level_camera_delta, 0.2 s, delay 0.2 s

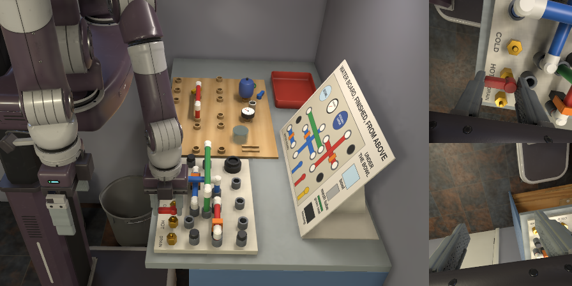R -233 581 522, 0 100 0, -1 0 100, 94. L -82 755 677, 0 100 2, 100 0 2, 44. Base. Camera 828, 2 63 77, 100 -4 0

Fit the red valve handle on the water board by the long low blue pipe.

R500500500500500500500 L500504496499501500490 B500500500
